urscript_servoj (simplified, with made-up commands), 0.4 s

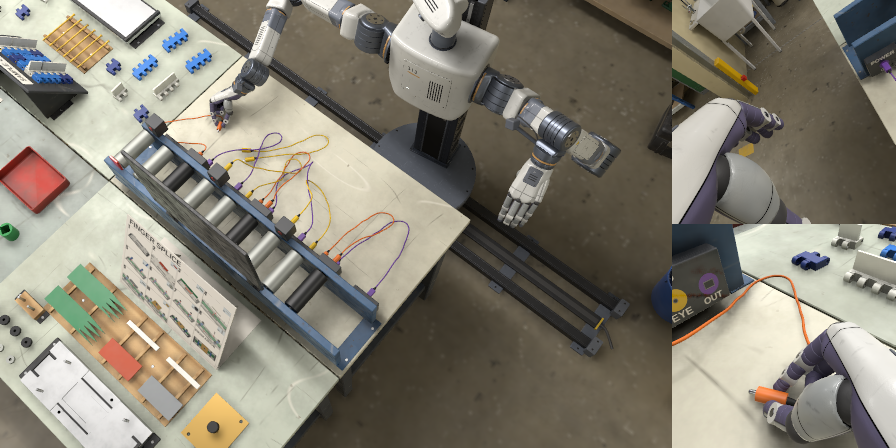R joints 110 103 -123 114 -147 51 -59, 480 -575 14, 59 17 -79, 27 -96 0, 1, tips 17 35 124, 16 58 126, 6 44 64, -10 41 57, -22 41 52. L joints 129 66 -72 91 91 -110 26, 450 400 417, 0 0 -100, -100 0 0, 96, tips 15 12 123, 21 -106 124, 4 -106 125, -13 -107 122, -28 -104 102. Torso joints 572. Base. Camera 1215 407 1880, -31 -22 -93, -52 85 -3
right: servoj([1.9191, 1.8017, -2.1502, 1.9846, -2.5696, 0.8942, -1.0241])
right: rq_move(252)
right: set_thumb([0.017, 0.035, 0.124])
right: set_index([0.016, 0.058, 0.126])
right: set_middle([0.006, 0.044, 0.064])
right: set_ring([-0.010, 0.041, 0.057])
right: set_little([-0.022, 0.041, 0.052])
left: servoj([2.2472, 1.1449, -1.2497, 1.5899, 1.5910, -1.9202, 0.4518])
left: rq_move(0)
left: set_thumb([0.015, 0.012, 0.123])
left: set_index([0.021, -0.106, 0.124])
left: set_middle([0.004, -0.106, 0.125])
left: set_ring([-0.013, -0.107, 0.122])
left: set_little([-0.028, -0.104, 0.102])
set_torso([0.572])
set_base([0.000, 0.000, 0.0000])

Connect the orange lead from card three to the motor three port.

right: servoj([1.9182, 1.8056, -2.1306, 1.9903, -2.5498, 0.9095, -1.0447])
right: rq_move(255)
right: set_thumb([0.018, 0.055, 0.117])
right: set_index([0.020, 0.036, 0.117])
right: set_middle([0.006, 0.044, 0.063])
right: set_ring([-0.010, 0.042, 0.056])
right: set_little([-0.021, 0.041, 0.052])
